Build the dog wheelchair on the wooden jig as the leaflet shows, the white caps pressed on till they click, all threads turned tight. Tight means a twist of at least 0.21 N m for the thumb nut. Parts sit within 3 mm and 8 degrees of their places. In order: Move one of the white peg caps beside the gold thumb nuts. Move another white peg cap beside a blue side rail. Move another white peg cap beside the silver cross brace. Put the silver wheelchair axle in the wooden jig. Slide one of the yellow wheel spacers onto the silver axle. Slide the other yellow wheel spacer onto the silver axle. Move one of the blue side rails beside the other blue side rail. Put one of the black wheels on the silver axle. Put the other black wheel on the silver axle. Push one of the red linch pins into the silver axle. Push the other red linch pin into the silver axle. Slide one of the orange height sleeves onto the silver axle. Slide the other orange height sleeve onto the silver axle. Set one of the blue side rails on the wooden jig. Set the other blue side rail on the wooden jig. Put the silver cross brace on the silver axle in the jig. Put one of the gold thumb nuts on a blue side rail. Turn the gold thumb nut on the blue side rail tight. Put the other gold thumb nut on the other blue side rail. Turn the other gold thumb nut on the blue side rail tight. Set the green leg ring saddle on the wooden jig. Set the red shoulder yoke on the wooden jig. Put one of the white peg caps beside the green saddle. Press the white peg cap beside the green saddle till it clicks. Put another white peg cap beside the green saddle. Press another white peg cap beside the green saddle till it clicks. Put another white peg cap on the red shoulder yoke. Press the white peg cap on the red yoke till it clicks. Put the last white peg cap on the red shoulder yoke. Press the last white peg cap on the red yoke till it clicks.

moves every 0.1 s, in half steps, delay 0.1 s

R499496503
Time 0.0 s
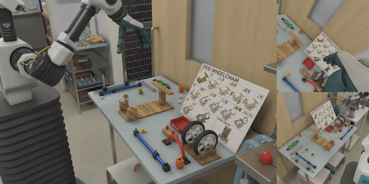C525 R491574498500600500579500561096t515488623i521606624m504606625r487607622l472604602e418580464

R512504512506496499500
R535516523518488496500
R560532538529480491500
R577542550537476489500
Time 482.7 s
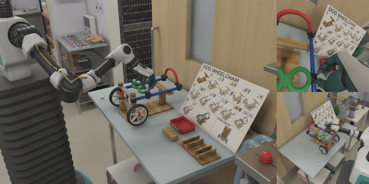C525 R505644558502600502600498493008t515535624i524557626m506559625r490543556l478542551e420619508

R498512501t500509497i499495498m500495498
R498512501
R498508501t500510497
hold
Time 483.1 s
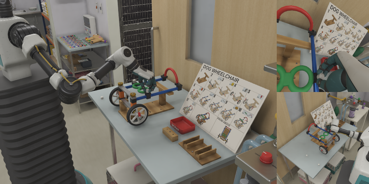C525 R505647558502600502600498493008t514535624i524557625m506559625r490543556l478542551e420620508

hold
Rt500505498i499497499m500497499
Rt500500499i500499500m500499500
Rt500498500i500502500m500502500
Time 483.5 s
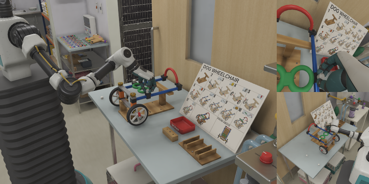C525 R505647558502600502600498493009t515534624i524557625m506559625r490543556l478542551e420621508

Rt500496500i500504500m500504500
Rt500495501i500508500m500506500r500499502l500499501
Rt500496500i500508500r500498504l500500503
Ri499504500m500502500r500499503l500499503
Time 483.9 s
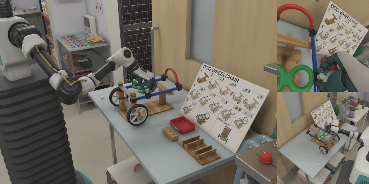C525 R505648558502600502600498493018t514530624i524563625m506564625r490542557l478541551e419621508

Rr500499506l501498506
R497486504r500499505
R496468502r500499505l500500503
R498462501t501504500i500495500m500495500r500500503l500500503
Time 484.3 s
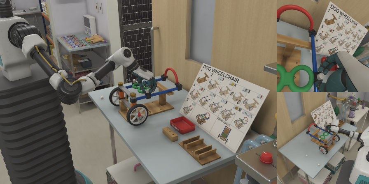C525 R505646558502600502600498493021t514529624i523565625m506565625r490540564l479539558e420621508

Rr500500502
R499490503i500495500m500495500
Rt500503500i500495500m500495500
Rt500503500i500495500m500495500
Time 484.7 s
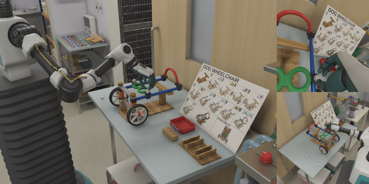C525 R505643558502600502600498493012t515533624i523560626m506559625r490540566l478539560e421618507

Ri500495500m500495500
Rt500503501i500494500m500495500
Rt500503501i500494500m500495500
Rt500504500m500496500
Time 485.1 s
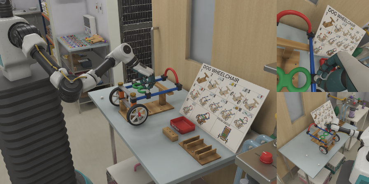C525 R505643558502600502600498493003t515536625i524554626m506554625r490540566l478539560e421618507

Rt500506500
R498502501t500503499i500498499
R498510501t501512496i499494497m499495497r500500499l501500499
R498518501t502524490i497489495m499489494r500500497l501500497
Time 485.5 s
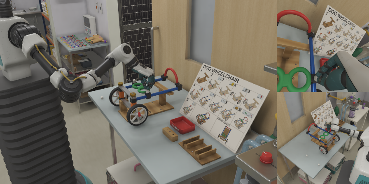C525 R505643558502600502600498493000t515540625i524550625m506551625r490540566l478539560e421618507

R497522504t503529486i496487494m498487493
R496526502i496487494r500500497
R498532501t503528486i495484493m497489494r500500497l500500498
R500536500t502522489i495487494m497491495l500500498
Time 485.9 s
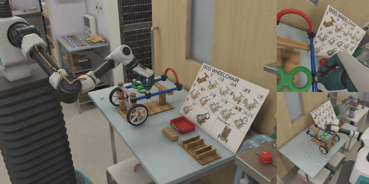C525 R505644558504600502600497493000t517544623i526548625m508547623r490540563l479539557e420619508

R502540499t501516493i495491497m498493497r500500497l500500498
R502542499t501510496i497492497m498496499r500501498l500501498
Rt500505498i497495498m498499500l500501499
Rt499503499i497496498r500501501l500500501
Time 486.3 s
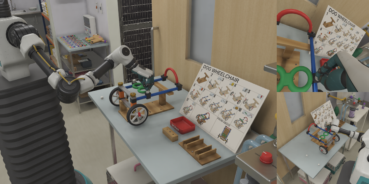C525 R505644559504600502600496494000t516545623i525549625m506546623r490541560l479540554e420620508

Rm500500501r500500502
R501532497l500499502
R499518498r499500502
R499504498t500507498i498495498
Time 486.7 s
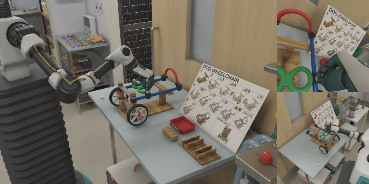C525 R505645559504600502600496494000t515542623i524549625m505545622r491541561l478540556e420620509

R497494499t501509497i498494498m500500501
R497488499
R498490501500500500500t500510497i498495498r500500499
Rt501511496i498495497m500498498l501501499
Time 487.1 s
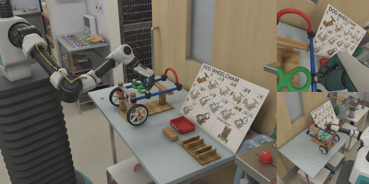C525 R506644558502600502600498493000t516543623i524549625m506547624r490541562l478539556e421618507

R495494504t501512496i498494497m500497498
Rt501512495m500496498
Rt501512495r500500499
Rt500505498i499498499m500502500r500500501l500500501
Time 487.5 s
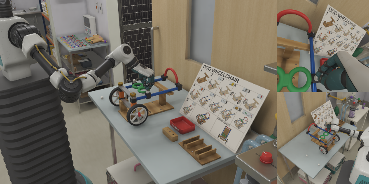C525 R505643558502600502600498493000t516545623i524550625m506547624r490541561l479540555e421618507

Rt499492500i501509501m500512501r500500502l500499502
Rt499483501i501515500m500515501r500501503l501498503
Rt499482501m500516501r500500502l501499503
Ri499510500m500511501r500500502l500500502
hold
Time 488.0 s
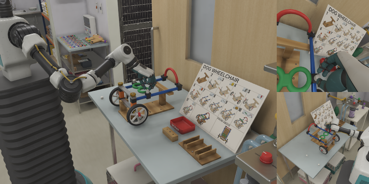C525 R505643558502600502600498493016t515531624i525563625m506562625r490541564l479539558e421618507

Rr500499501
R498500501r500499501
R498508501
R498516501
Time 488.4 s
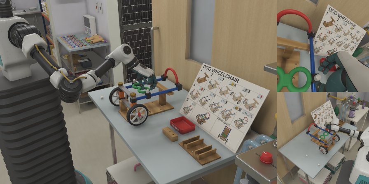C525 R505643558502600502600498493026t515526624i524567626m506567625r490540566l478539559e421618507

R497518504
R499514503
hold
R498500501
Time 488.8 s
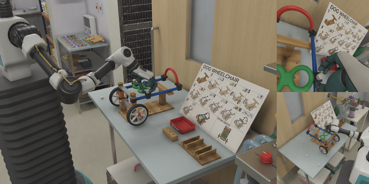C525 R505647558502600502600498493026t515526624i524567626m506568625r490540566l478539559e420620508

hold
Rt500504501i500494500m500495500
hold
Ri500494500m500495500
Rt500505500i500494500m500495500
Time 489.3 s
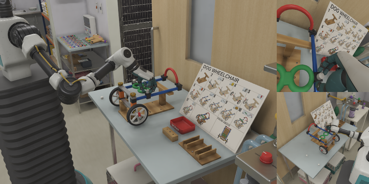C525 R505647558502600502600498493019t515529625i524562626m506563625r490540566l478539559e419620508

Rt500506500i500494500m500495500
Rt500506500i500498500m500495500
Rt500506500i499499499m500500499
Rt500503499i499495499m500498499
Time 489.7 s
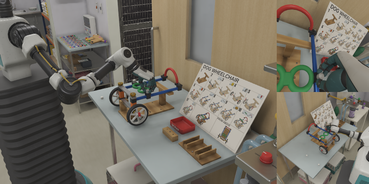C525 R505647558502600502600498493011t515534625i525559626m506560626r490540566l478539559e419620508

Rt500508497i498492498m500496498r500500498l501500499
Rt501513495i498489497m500492497r500500497l501500497
Rt501514495i498489496m500492497
Rr500500497
Rr500500497l501500498
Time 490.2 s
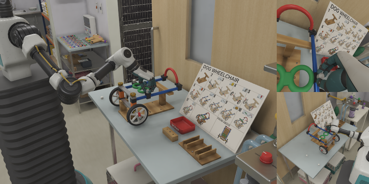C525 R505648558502600502600498493008t515535624i524558626m506558625r490540563l479539557e419620508

Rl501501498
Rr500500497l500501498
Rl500500498
R496494502r500501497l500500498
R496492502
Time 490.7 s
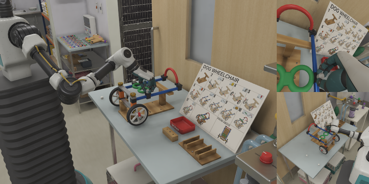C525 R505648558502600502600498493008t515535624i525557626m506558625r490540560l479540554e419620508

hold
Rr500501498l500501498
hold
hold
R499496503r499502499l500501499
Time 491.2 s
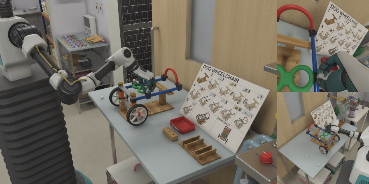C525 R505647558502600502600498493008t515535624i525557626m506558625r490541556l478541551e419620508

Rt501510497i498493498m500495498r500501500l500501500
R496498502t500504499i499498499m500499499l500500501
Rt500499500i500501500m500501500r500499500l500499500
Rt500497500i500503500m500503500r500499500
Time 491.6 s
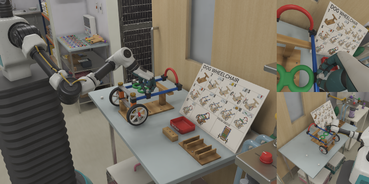C525 R505648558502600502600498493009t515535624i525558626m506559625r490542556l478541551e419621508

Rt500495500i500505500m500505500
Rt500491500i500511499m500509500r500499504l501499504
R499496503t500494500i499509499m500509500l501499503
Ri499504500m500504500r500499507l501499506
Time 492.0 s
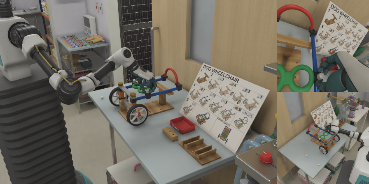C525 R505648558502600502600498493023t515528625i525566626m506566625r490541558l478540553e419620508

Ri499500500
R498498501m500498500r500500504l500499503
R498494501r500500502l500500502
R498478501r500500502l500500502
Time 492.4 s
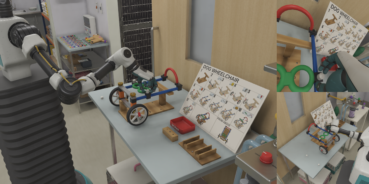C525 R505648558502600502600498493027t515526624i523568625m506568625r490540564l479539557e419621508

R498460501
R498448501
R496450502
R496466502
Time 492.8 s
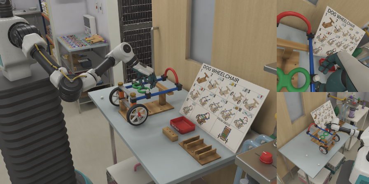C525 R505639558502600502600498493026t515526624i523568625m506567625r490540566l478539559e422615505

hold
hold
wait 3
R501498502
hold
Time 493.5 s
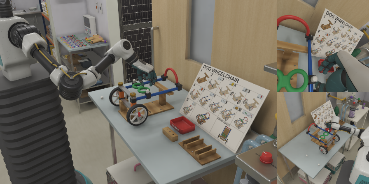C525 R505638558502600502600498493026t515526624i523568625m506567625r490540566l478539559e423614505

hold
hold
R490502525500492500500t500496500i500504500m500504500
R480506551501484497500
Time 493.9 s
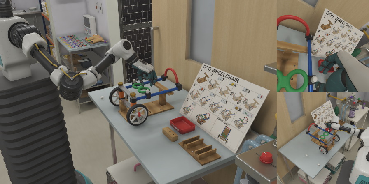C525 R505638558502600502600498494027t515526624i523568625m506567625r490540566l478539559e423615506

R470504581500474496500t500496500m500504500
R465500599500468496500
R460496607500464496500
R458492608502464495500
